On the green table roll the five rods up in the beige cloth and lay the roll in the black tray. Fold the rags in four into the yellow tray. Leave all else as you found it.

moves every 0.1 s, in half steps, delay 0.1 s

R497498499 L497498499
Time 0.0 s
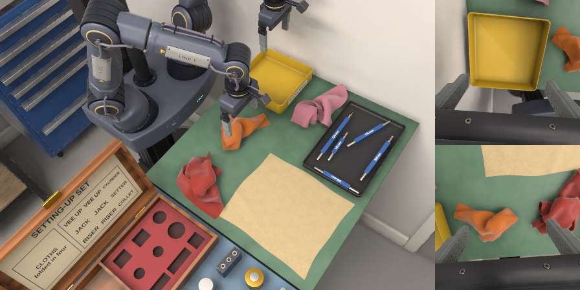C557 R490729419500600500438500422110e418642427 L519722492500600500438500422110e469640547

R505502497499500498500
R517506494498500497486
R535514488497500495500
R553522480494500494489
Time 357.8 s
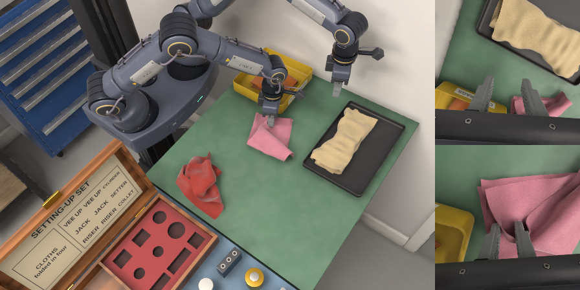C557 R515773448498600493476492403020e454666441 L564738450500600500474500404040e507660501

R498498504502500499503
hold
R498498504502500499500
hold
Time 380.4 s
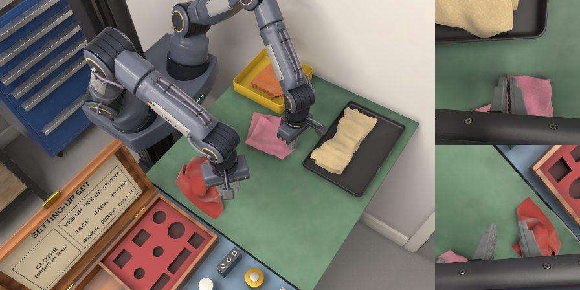C557 R480738367500600500402500480030e421649410 L529775424496600496428495431003e506669483

L496486505502498499500
L496478505502496499500
L495472508502494499500
L495472510502492499500e495486515
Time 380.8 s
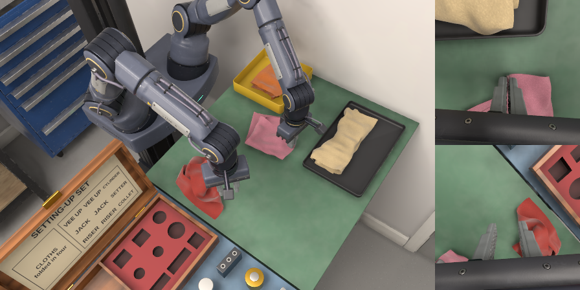C557 R480738367500600500402500480030e421649410 L529773424497600497429496430003e505667484

L495470515501490497500
L494470520502486499500
L491470524503484498500
L490474527503482498500
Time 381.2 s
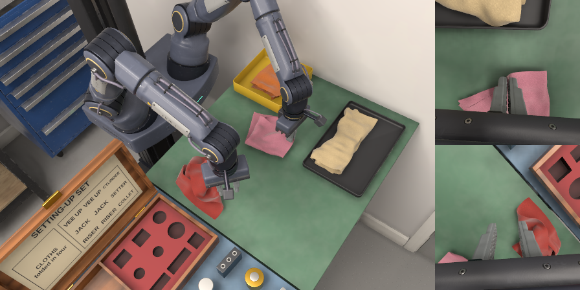C557 R480738367500600500402500480030e421649411 L528767428498600498435497424003e502662488

L493478530503480498500
L494482532502478499500
L492490533502478499500
L494494532500478500500
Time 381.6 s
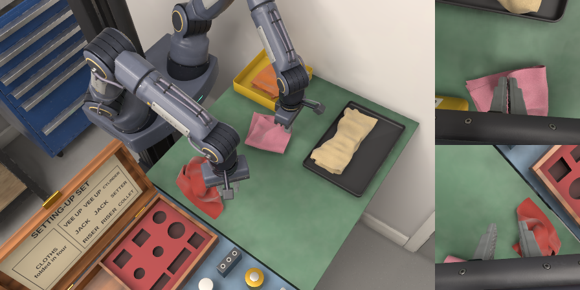C557 R480738367500600500402500480030e421649410 L526763433500600500445500416003e499658491

L493500530500478500500
L493502530500478500500
L492508528500480500500
L492510526500482500500
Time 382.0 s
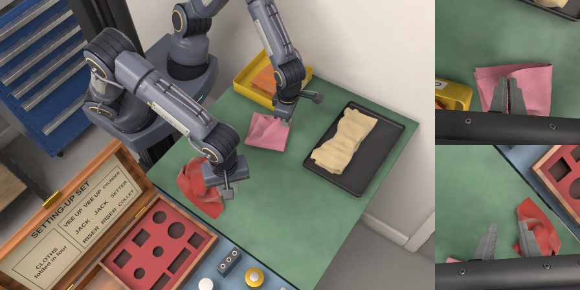C557 R480738367500600500402500480030e421649410 L525763439500600500459500409003e497655494

L494516525500486500500
L495514519500488500500
L495512515500490500500
L496508509500494500500
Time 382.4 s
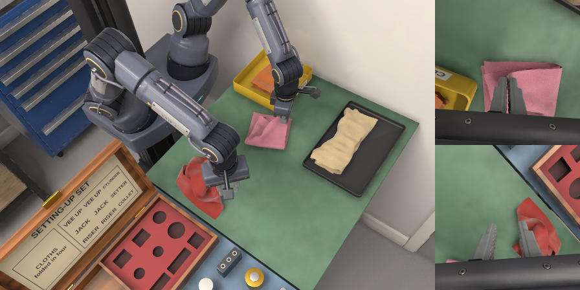C557 R480738367500600500402500480030e421649410 L524766443500600500469500405003e497654495

hold
L499500503
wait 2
L499502503
L499504503
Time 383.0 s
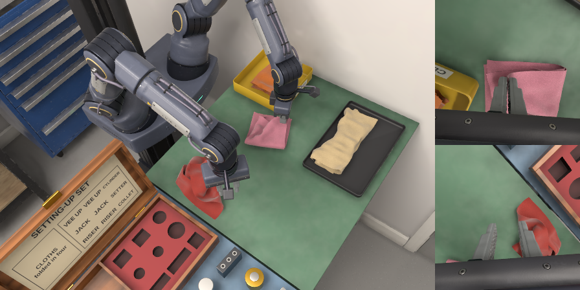C557 R480738367500600500402500480030e421649410 L524767445500600500471500404003e497654495

L500510504
L500512504
L501516506500502500500
L503516505500502500510
